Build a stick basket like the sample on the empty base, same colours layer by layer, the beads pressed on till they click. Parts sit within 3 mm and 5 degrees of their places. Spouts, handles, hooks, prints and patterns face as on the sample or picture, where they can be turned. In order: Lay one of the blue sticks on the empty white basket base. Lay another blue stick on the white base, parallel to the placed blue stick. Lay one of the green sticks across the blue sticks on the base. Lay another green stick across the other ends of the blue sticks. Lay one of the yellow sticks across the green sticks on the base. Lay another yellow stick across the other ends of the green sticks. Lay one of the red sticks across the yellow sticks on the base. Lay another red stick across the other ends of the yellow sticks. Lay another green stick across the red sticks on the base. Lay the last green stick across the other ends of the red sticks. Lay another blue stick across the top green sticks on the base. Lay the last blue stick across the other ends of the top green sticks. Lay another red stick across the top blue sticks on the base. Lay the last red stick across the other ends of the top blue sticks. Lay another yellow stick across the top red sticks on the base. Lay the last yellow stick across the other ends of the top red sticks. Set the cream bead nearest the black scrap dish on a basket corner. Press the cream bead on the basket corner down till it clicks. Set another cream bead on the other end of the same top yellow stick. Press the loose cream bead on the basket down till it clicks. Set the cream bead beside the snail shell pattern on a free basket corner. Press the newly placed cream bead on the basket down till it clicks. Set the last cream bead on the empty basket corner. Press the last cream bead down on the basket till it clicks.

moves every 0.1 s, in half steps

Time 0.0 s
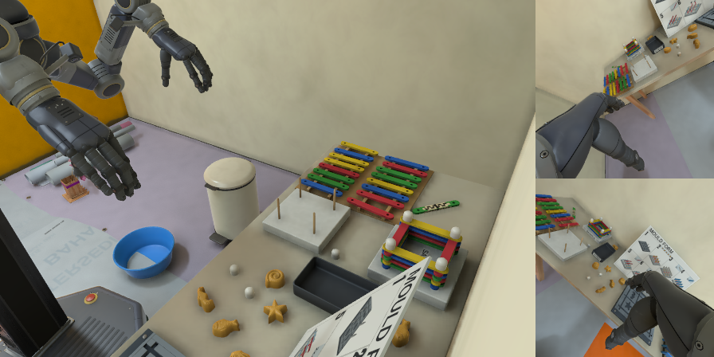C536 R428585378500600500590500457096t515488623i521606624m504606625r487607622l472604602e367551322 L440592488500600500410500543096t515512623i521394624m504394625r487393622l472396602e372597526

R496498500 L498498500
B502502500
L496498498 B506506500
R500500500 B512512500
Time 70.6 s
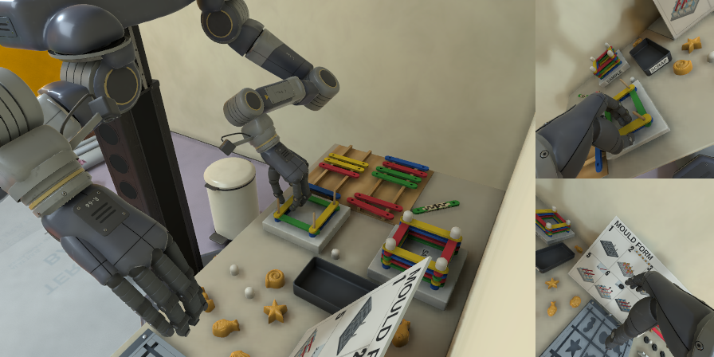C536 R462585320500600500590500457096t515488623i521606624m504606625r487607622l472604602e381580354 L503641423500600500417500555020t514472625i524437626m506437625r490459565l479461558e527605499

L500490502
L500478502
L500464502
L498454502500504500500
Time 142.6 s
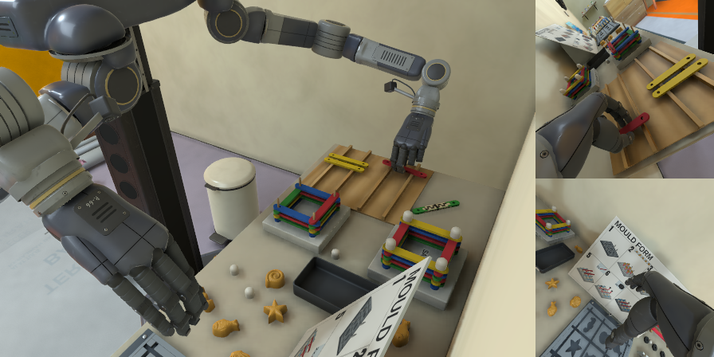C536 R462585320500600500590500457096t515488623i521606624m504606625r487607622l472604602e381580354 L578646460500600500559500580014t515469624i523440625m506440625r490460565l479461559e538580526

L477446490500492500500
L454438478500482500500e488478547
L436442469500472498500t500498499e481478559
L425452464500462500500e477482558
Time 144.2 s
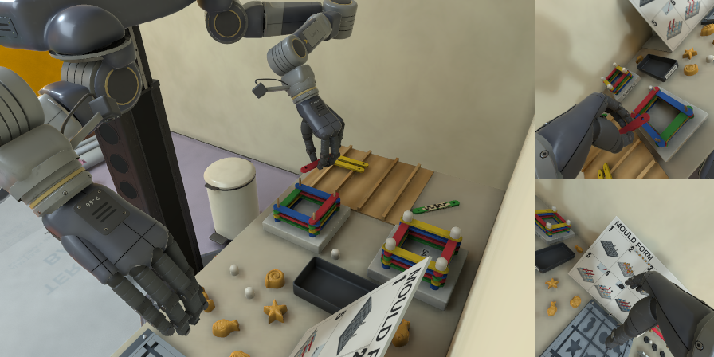C536 R462585320500600500590500457096t515488623i521606624m504606625r487607622l472604602e382581354 L521619432500600501438500579013t515469624i524440626m506440626r490459564l479461558e543565522

L415500457498454500500
L423506462498466500500
L444516476500480500500e486518397
L467520487502490500500
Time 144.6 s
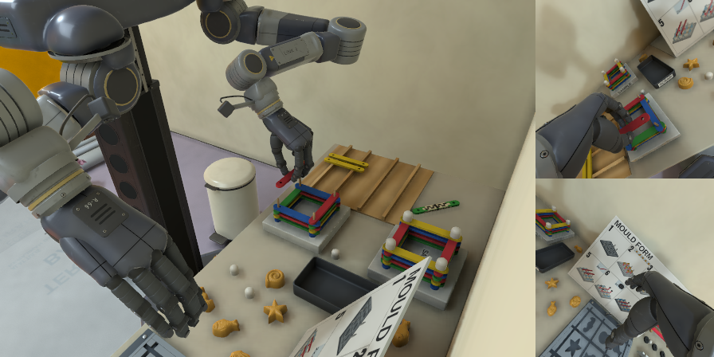C536 R462585320500600500590500457096t515488623i521606624m504606625r487607622l472604602e382581354 L505621424500600500420500560014t515469624i524440626m506440626r490459564l479461558e542572492

L486512497
hold
hold
hold
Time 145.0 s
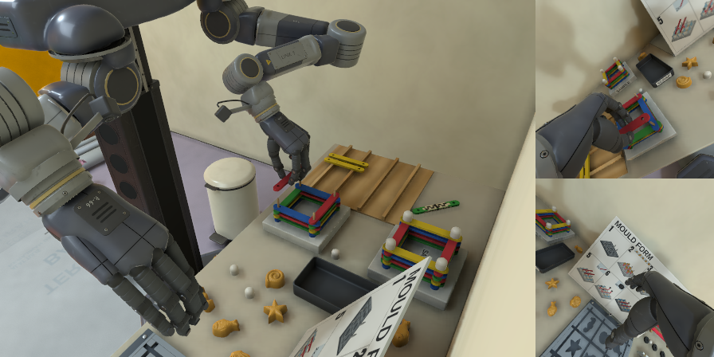C536 R462585320500600500590500457096t515488623i521606624m504606625r487607622l472604602e382581354 L503622423500600500419500559014t515469624i524440626m506440626r490459564l479461558e542573489

L496510502
L494522502500502500500
L494526502
L496522502498502500500
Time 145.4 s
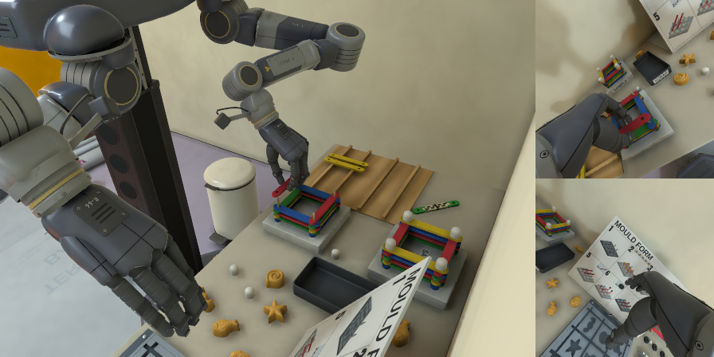C536 R462585320500600500590500457096t515488623i521606624m504606625r487607622l472604602e382581354 L502627423500600501420500560013t515469624i524440626m506440626r490459564l479461558e541575489

L498518502
L502514500
L502510500
L500506502
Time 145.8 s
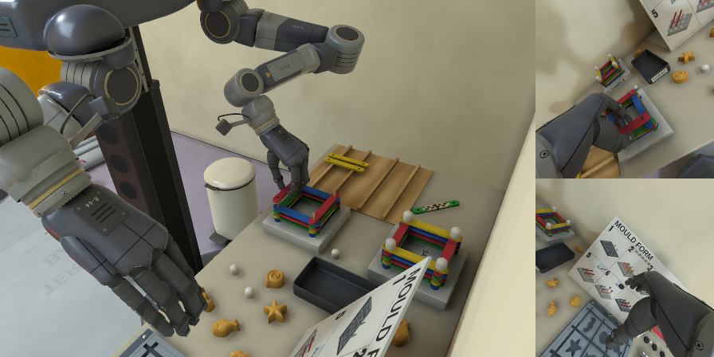C536 R462585320500600500590500457096t515488623i521606624m504606625r487607622l472604602e382581354 L503630423500600500420500560013t515469624i524440626m506440626r490459564l479461558e541576490

L500504502
L500504502
hold
hold
hold
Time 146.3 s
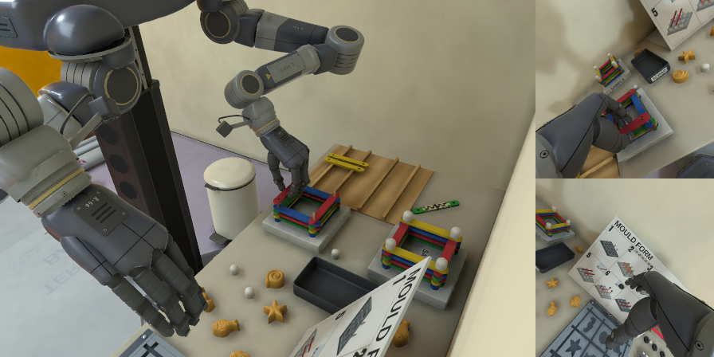C536 R462585320500600500590500457096t515488623i521606624m504606625r487607622l472604602e382581354 L503631423500600500420500560014t515469624i524440626m506440626r490459564l479461558e541577490

L498508504e500496498
L498516504
L498518502
L500516502
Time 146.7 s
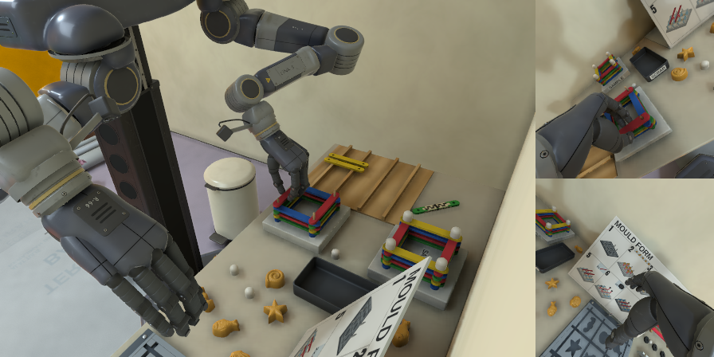C536 R462585320500600500590500457096t515488623i521606624m504606625r487607622l472604602e382581354 L502634423500600500420500560013t515469624i524440626m506440626r490459564l479461558e541577490

L500508502
hold
hold
Lt500499500i500501500
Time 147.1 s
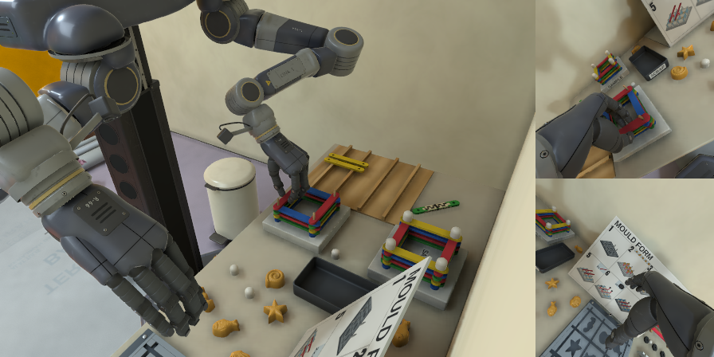C536 R462585320500600500590500457096t515488623i521606624m504606625r487607622l472604602e382581354 L503635423500600500420500560013t515469624i524440626m506440626r490459564l479461558e540578490

Lt500501500i500501500
Lt500502500i500498500m500498500
Lt500503500i500497500m500497500
Lt500503500i500495500m500495500
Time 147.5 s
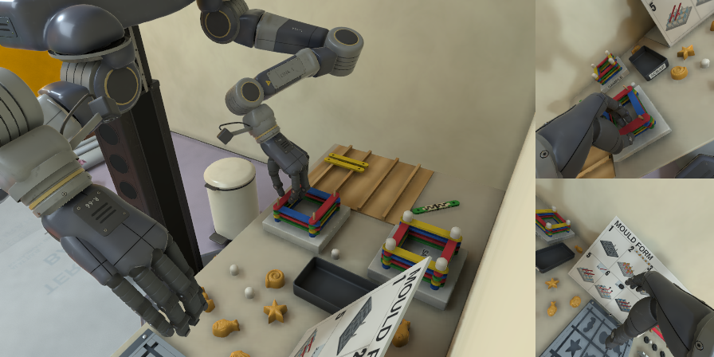C536 R462585320500600500590500457096t515488623i521606624m504606625r487607622l472604602e382581354 L503635423500600500420500560018t515471624i524438626m506438626r490459564l479461558e540578490

Lt500501500i500495500m500496500r500500501
Ll500500501
Li500499500
L500492502r500500501
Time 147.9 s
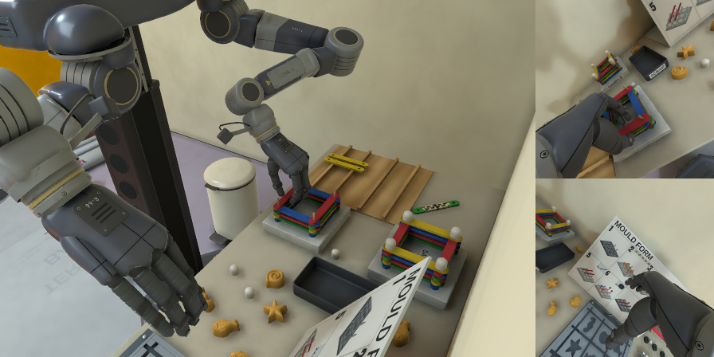C536 R462585320500600500590500457096t515488623i521606624m504606625r487607622l472604602e382581354 L503635423500600500420500560022t515472624i524434626m506435626r490459565l479461559e540578490

L500480502i500501499
L500462504500504500500
L502446506500508500500e509470509
L513446519500518500500e515460541
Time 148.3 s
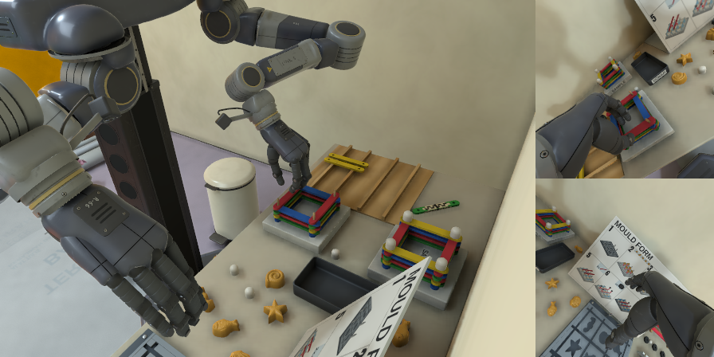C536 R462585320500600500590500457096t515488623i521606624m504606625r487607622l472604602e382581354 L503626423500600500423500564022t515472624i524435625m506435626r490459566l479461559e542574491

L527460538500530500500e517456590
L538478553500542500500
L541492559500550500500
L541500559500556500500
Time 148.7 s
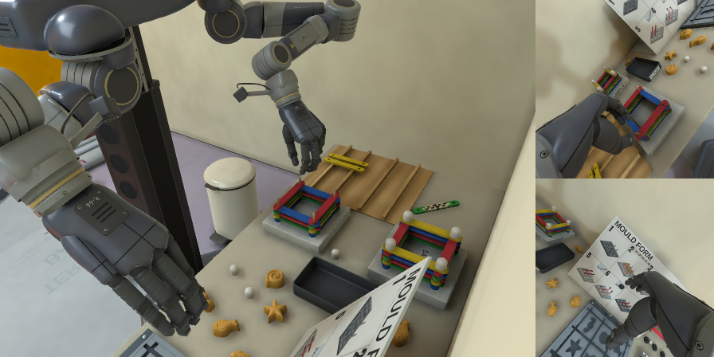C536 R462585320500600500590500457096t515488623i521606624m504606625r487607622l472604602e382581354 L511622433500600500444500583022t515472624i524435625m506435626r490459566l479461559e544565518

L541502559502560500500
L538502553500558502500e453410611
L533502545498550502500e458404569
L529502538498542500500
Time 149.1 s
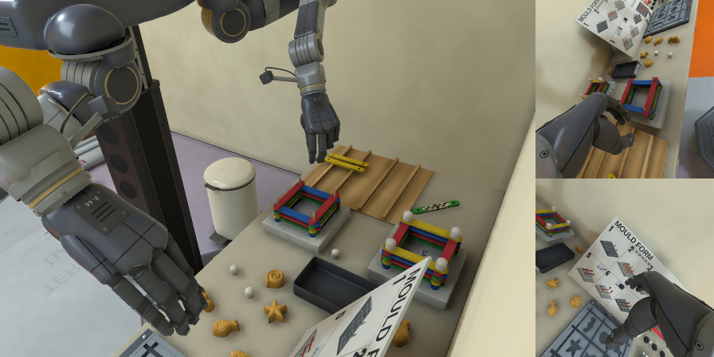C536 R462585320500600500590500457096t515488623i521606624m504606625r487607622l472604602e382581354 L520622445500600501486499599022t515472624i524435625m506435626r490459566l479461559e535548542

L527506534500540500500
L528512532500540500500e482502529
L526516532500540500500e483562539
L523520536500542500500e479594542
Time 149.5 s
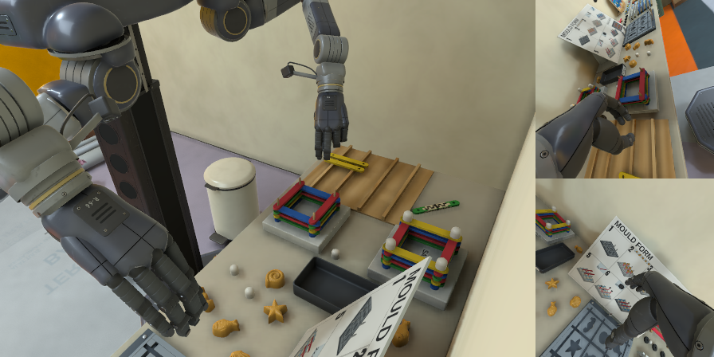C536 R462585320500600500590500457096t515488623i521606624m504606625r487607622l472604602e382580354 L526625452500600501515499599022t515472624i524435625m506435626r490459566l479461559e530548550

L527530542500548500500
L531538545500552500500
L531540543498550500500
L527536538498542500500
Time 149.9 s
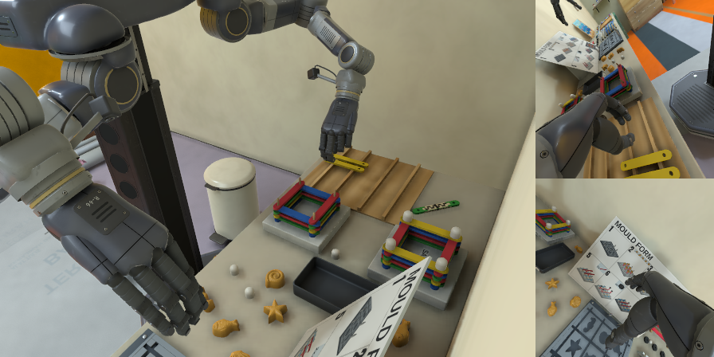C536 R462585320500600500590500457096t515488623i521606624m504606625r487607622l472604602e382581354 L533634461499600500549501587022t515472624i524435625m506435626r490459566l479461559e527565554

L522528530500530500500
L514518521502518498500
L505508510500508498500
L500502504e504492496
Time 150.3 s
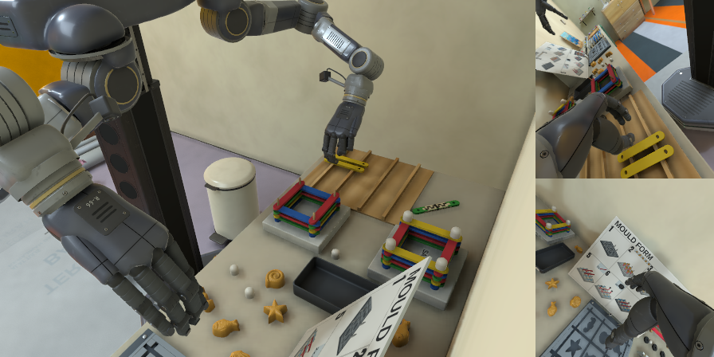C536 R462585320500600500590500457096t515488623i521606624m504606625r487607622l472604602e382581354 L536637464500600499559501581022t515472624i524435625m506435626r490459566l479461559e527570553

Le504492496
hold
L502500502t500498500i500502500m500502499
L511506515i500499500
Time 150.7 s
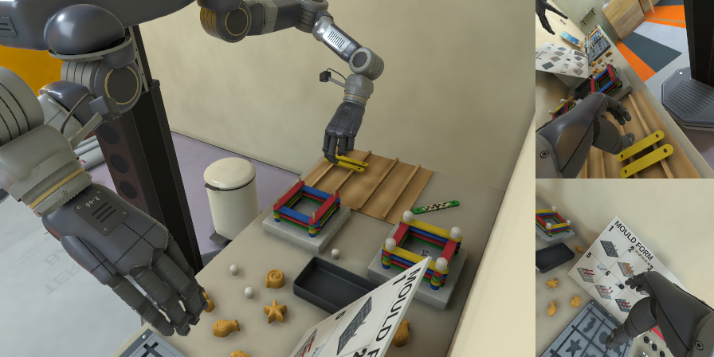C536 R462585320500600500590500457096t515488623i521606624m504606625r487607622l472604602e382581354 L537637465500600500559500581020t515471624i524436625m506436625r490459566l479461559e527569553

L518512525i500501500m500502500
L516524525i500499500
L511534519502500500500i500501500
L505532510
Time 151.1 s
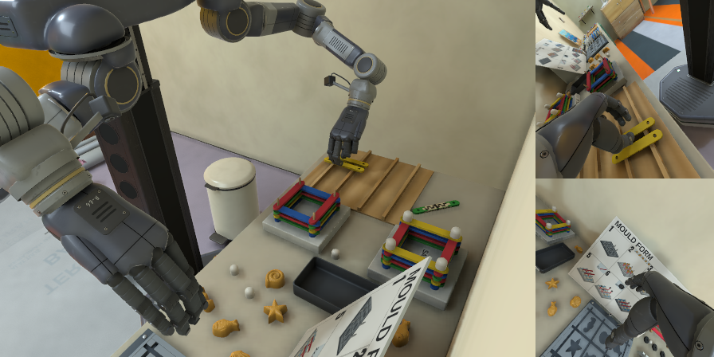C536 R462585320500600500590500457096t515488623i521606624m504606625r487607622l472604602e382581354 L540643469500600500559500581019t515470624i524436625m506437625r490459566l479461559e525572554

L500524504
L498516500e502504496
L496510496e504502494
L496506498e502504496
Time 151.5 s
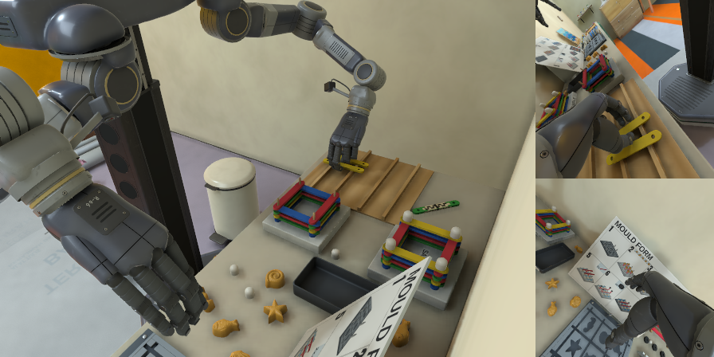C536 R462585320500600500590500457096t515488623i521606624m504606625r487607622l472604602e382581354 L540647469500600501559500581018t515470624i524436625m506437625r490459566l479461559e525574553

hold
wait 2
Lt500495500i500504500m500505500
hold
Lt500495500i500504500m500505500
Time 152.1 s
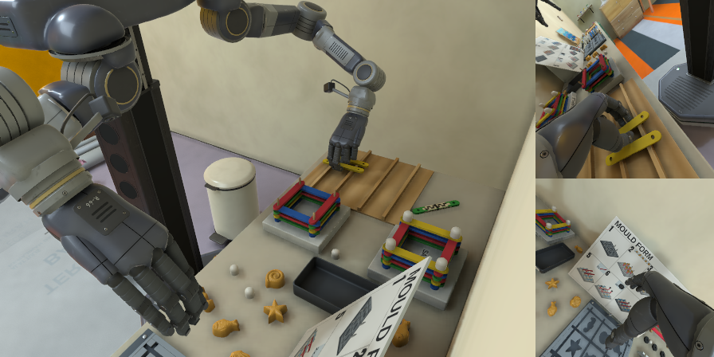C536 R462585320500600500590500457096t515488623i521606624m504606625r487607622l472604602e382581354 L540647469500600501559500581013t515468625i524438625m506440626r490459566l479461559e525574553

Lt500498499i500499500m500501499
L498488500i500499500r500500499
L498468500l500500499
L493446489i500501500e508470501
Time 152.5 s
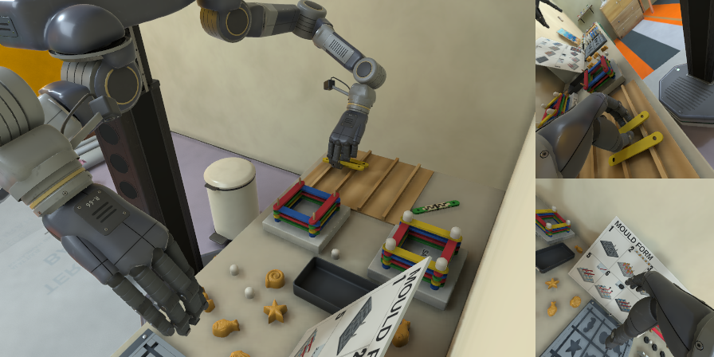C536 R462585320500600500590500457096t515488623i521606624m504606625r487607622l472604602e382581354 L540644469500600501559500581014t515468624i524438625m506440625r490459565l479461559e525573554

L482428473e514460495
L473424456e521458486
L466428445e528460472
L463436439e531468464
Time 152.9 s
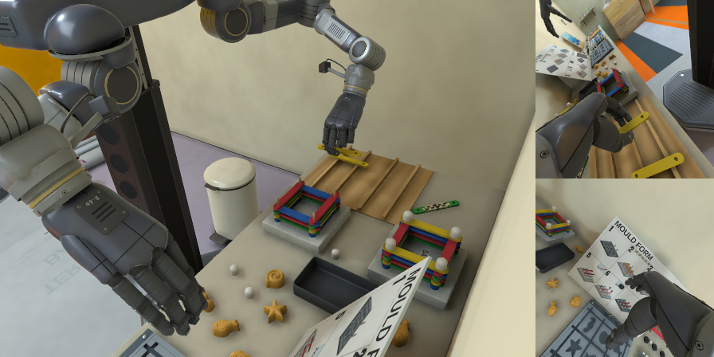C536 R462585320500600500590500457096t515488623i521606624m504606625r487607622l472604602e382581354 L534628460500600501559499581014t515468624i524438626m506440625r490459565l479461558e530563551

L459442433e534470456
L456458426e536476447
L452480422e539480435
L452494418498500500500e540486427
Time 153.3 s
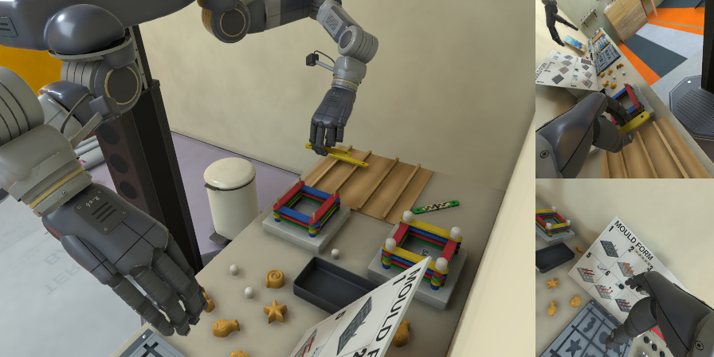C536 R462585320500600500590500457096t515488623i521606624m504606625r487607622l472604602e382581354 L525619444500600501559499581014t515468624i524438626m506440625r490459565l479461558e537557538

L450498416e536494419
L450498416e531496414
L450500418e525494412
L452502420e517492407
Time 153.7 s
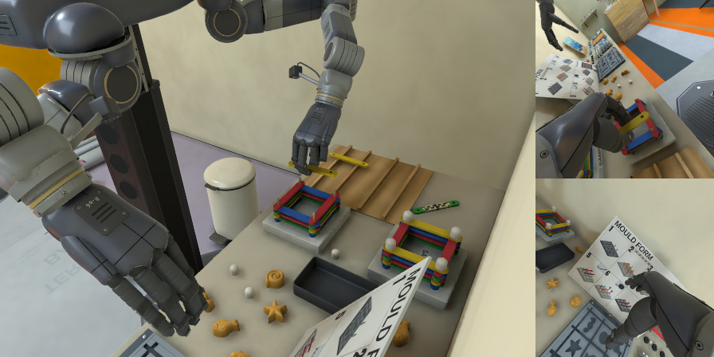C536 R462585320500600500590500457096t515488623i521606624m504606625r487607622l472604602e382580354 L514619425500600501559499581014t515468624i524438626m506440625r490459565l479461558e544555519

L452502420e511494407
L459508433e506500424
L473516456e500506444
L486518479
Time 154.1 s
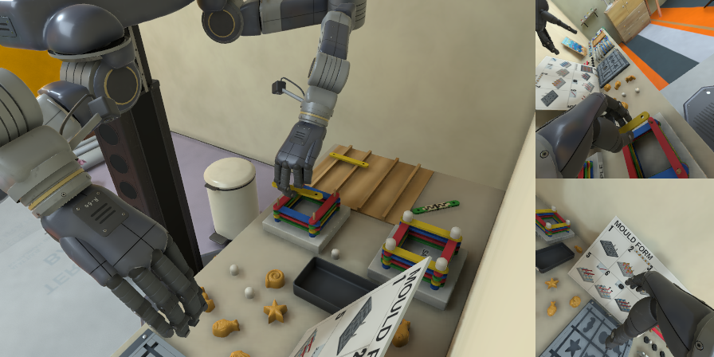C536 R462585320500600500590500457096t515488623i521606624m504606625r487607622l472604602e382580354 L505621411500600501559499581014t515468624i524438626m506440625r490459565l479461558e545555502

L494508496
hold
hold
hold
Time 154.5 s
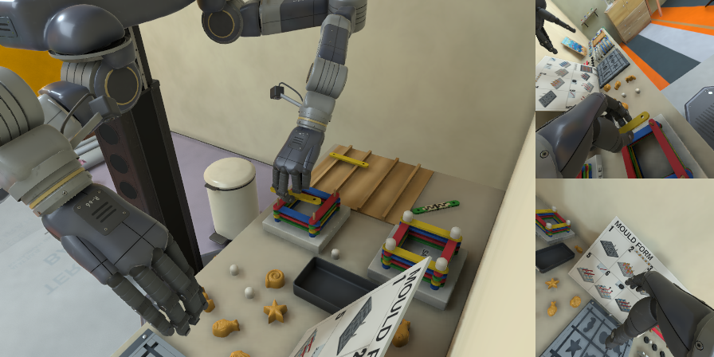C536 R462585320500600500590500457096t515488623i521606624m504606625r487607622l472604602e382581354 L504622409500600500559500581014t515468624i524438626m506440625r490459565l479461558e545556501

L500512504500502500500
L502522506500504500500
L503524508500506500500
L503522508
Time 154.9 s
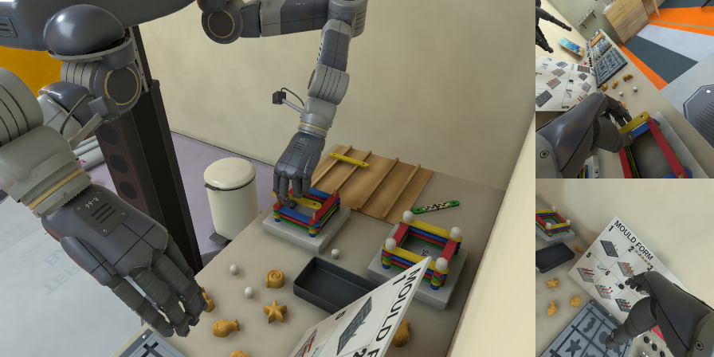C536 R462585320500600500590500457096t515488623i521606624m504606625r487607622l472604602e382581354 L505626410500600500561500579014t515468624i524438626m506440625r490459565l479461558e545559501

L500520504498502500500
L496516498
L496510498
L498504502
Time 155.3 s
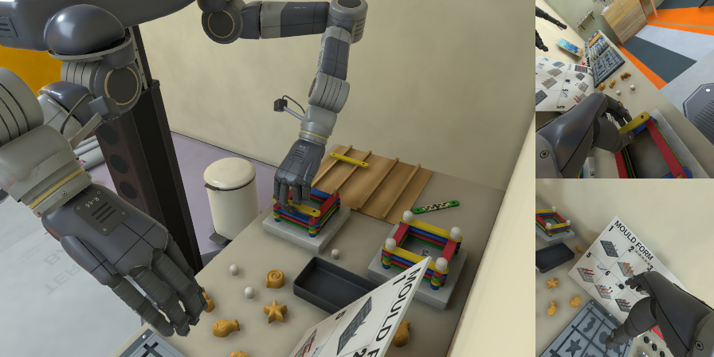C536 R462585320500600500590500457096t515488623i521606624m504606625r487607622l472604602e382581354 L505630409500600500562500578014t515468624i524438625m506440625r490459565l479461558e545562501

L500504504500500500500
L500504502r500500499
L500502502
hold
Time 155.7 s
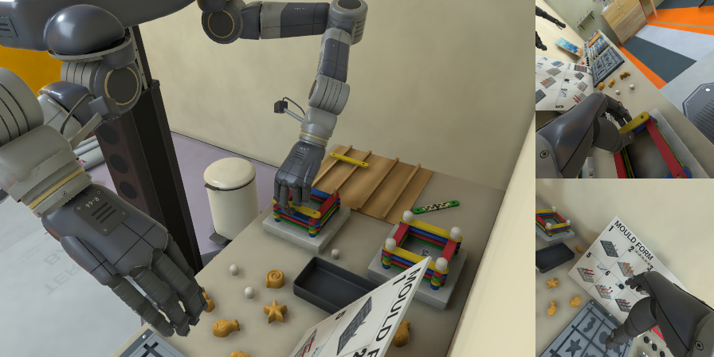C536 R462585320500600500590500457096t515488623i521606624m504606625r487607622l472604602e382581354 L505631410500600500562500578014t515468624i524438625m506440625r491459564l479461558e545562501

hold
L498508502e500500498
L498516502e499504492
L500512502
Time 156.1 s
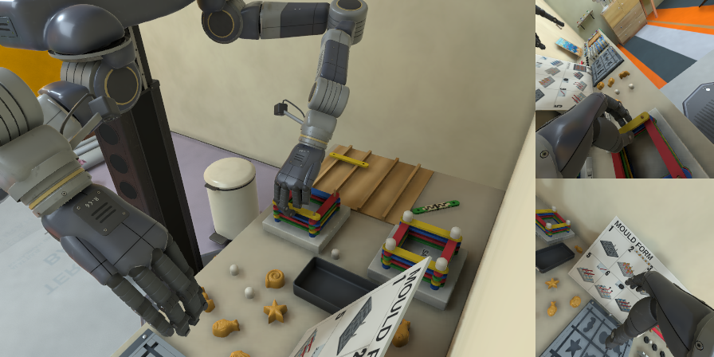C536 R462585320500600500590500457096t515488623i521606624m504606625r487607622l472604602e382580354 L505633410500600500562500578014t515468624i524438625m506440625r491459564l479461558e545563500

L500504504
hold
hold
Lt500499500m500501500
hold
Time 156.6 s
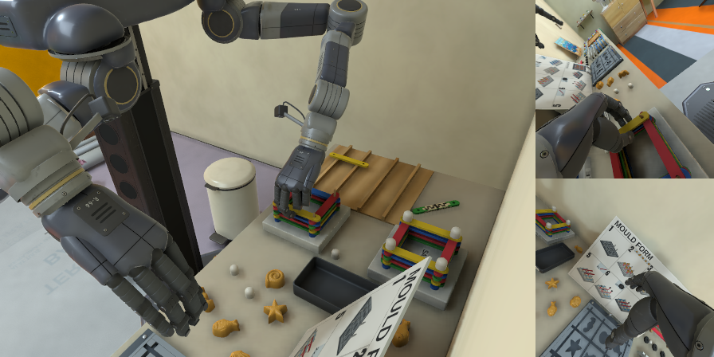C536 R462585320500600500590500457096t515488623i521606624m504606625r487607622l472604602e382581354 L505633410500600500562500578014t515468624i524438625m506439626r491459564l479461558e545563500

Lt500501500i500499500m500499500
Lt500502500i500497500m500498500
Lt500503500m500497500
Lt500502500m500497500
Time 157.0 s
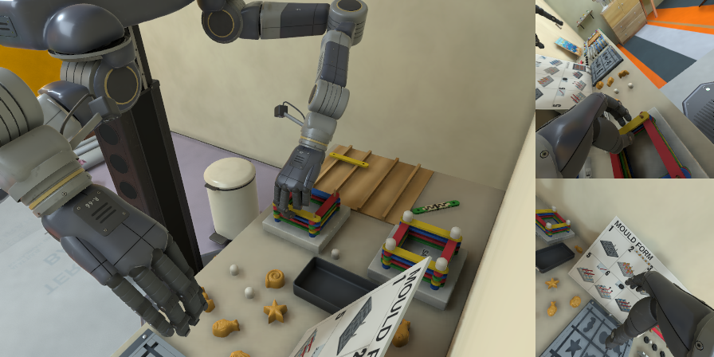C536 R462585320500600500590500457096t515488623i521606624m504606625r487607622l472604602e382580354 L505633410500600500562500578019t515470624i524436625m506437626r491459564l479461558e545563500

L498496502r500500501l500500501
L500476502
L502454506r500500502
L516444531e501470532
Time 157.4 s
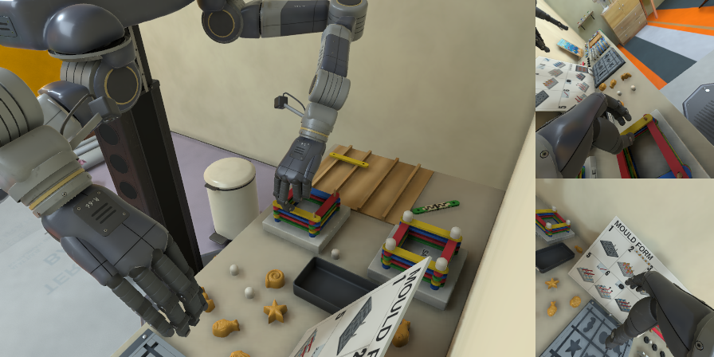C536 R462585320500600500590500457096t515488623i521606624m504606625r487607622l472604602e382580354 L505628410500600500562500578020t515471624i524435625m506436626r491460565l478461559e545561501

L531448559e501470564
L544470580e493490584
L549492590e486508595
L551500592e480510597
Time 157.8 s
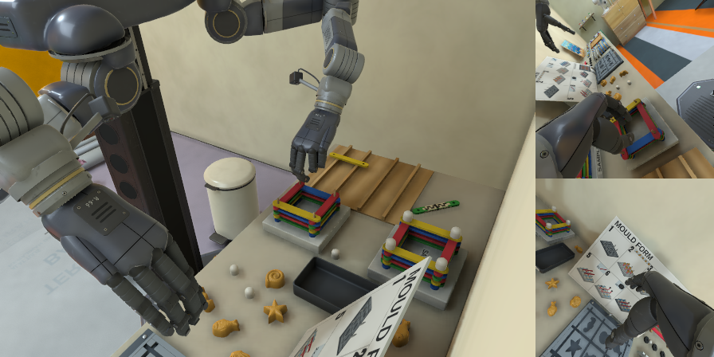C536 R462585320500600500590500457096t515488623i521606624m504606625r487607622l472604602e382581354 L516622428500600499562500579020t515471624i524435626m506436626r491460566l478461559e544558520

L551502592e473510590
L553504592e467512586
L551510592e464512577
L551522592e460518573
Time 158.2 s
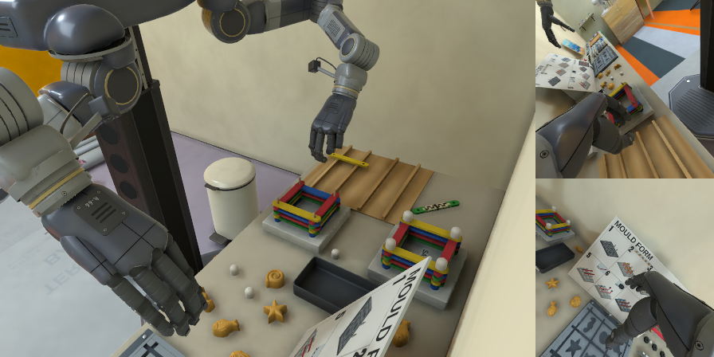C536 R462585320500600500590500457096t515488623i521606624m504606625r487607622l472604602e382581354 L528623448500600499562500578020t515471624i524435626m506436626r491460566l478461559e537560540

L549530590e461522559
L549536586e462520553
L548540584e464520543
L546544584e467522536
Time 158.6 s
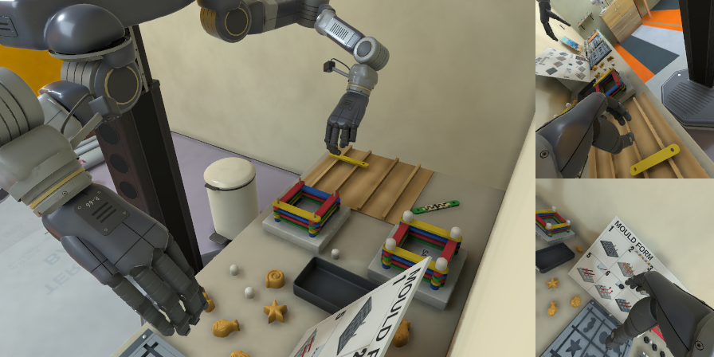C536 R462585320500600500590500457096t515488623i521606624m504606625r487607622l472604602e382581354 L539632466500600499562501578020t515471624i524435626m506436626r491460566l478461559e528565552

L542548578e470524530
L530552555e483526513
L516554527e494526500
L505542510
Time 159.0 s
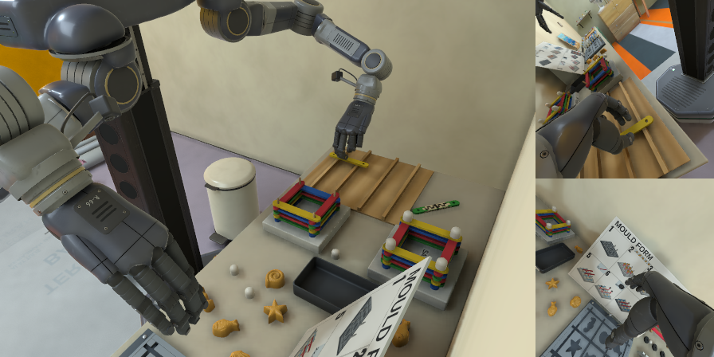C536 R462585320500600500590500457096t515488623i521606624m504606625r487607622l472604602e382581354 L545643476500600500562501578020t515471624i524435626m506436626r491460566l478461559e524571556

L500526502
L498516500
L500510502
L500506502
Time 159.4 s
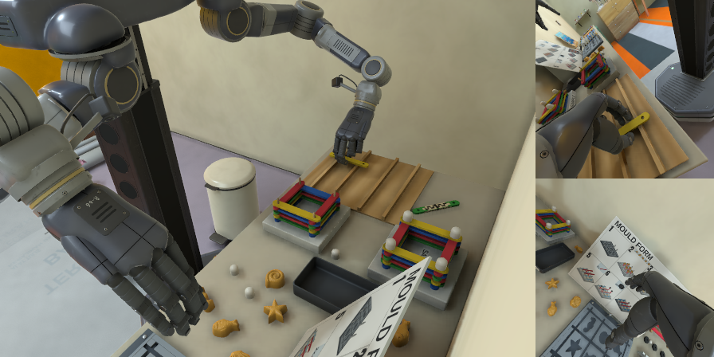C536 R462585320500600500590500457096t515488623i521606624m504606625r487607622l472604602e382581354 L545647476500600500562500578020t515471624i524435626m506436626r491460566l478461559e523573555

L498502500500498500500
hold
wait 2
L500498502
Lt500495500i500506500m500506500
